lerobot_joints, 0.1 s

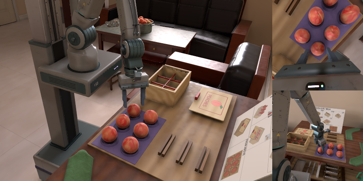R joints -2 22 -27 133 16 18 12, 417 -168 853, 12 -15 -98, -77 -64 0, 61. Torso joints 473. Camera 718 -858 1401, -33 77 -54, 91 41 4
{"j1.pos": -1.9, "j2.pos": 22.2, "j3.pos": -27.3, "j4.pos": 133.3, "j5.pos": 16.2, "j6.pos": 17.7, "j7.pos": 12.1, "grip.pos": 56, "t1.pos": 473.0}

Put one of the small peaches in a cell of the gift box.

{"j1.pos": 1.1, "j2.pos": 24.3, "j3.pos": -24.0, "j4.pos": 133.7, "j5.pos": 18.4, "j6.pos": 14.7, "j7.pos": 10.2, "grip.pos": 56, "t1.pos": 473.0}
